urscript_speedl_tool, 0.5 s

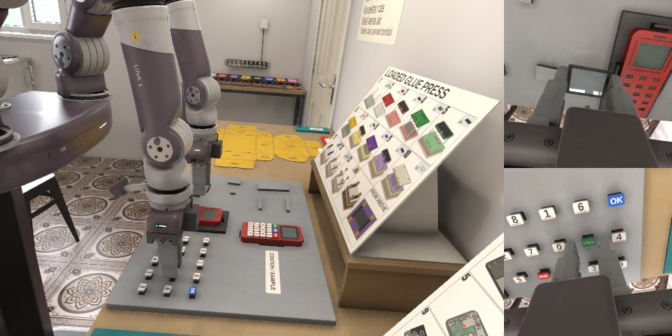R -114 389 474, 0 100 0, -3 0 -100, 24. L -97 364 739, 1 100 0, -8 1 -100, 45. Base. Camera 1274, 3 39 92, 100 -7 0

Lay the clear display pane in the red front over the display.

speedl(in_tool([0.000, 0.001, 0.000, 0.00, 0.00, 0.00]), a=5) # right
rq_move(190) # right
speedl(in_tool([0.059, 0.126, 0.022, -0.01, 0.00, -0.10]), a=5) # left
rq_move(140) # left
set_base([0.000, 0.000, 0.000])
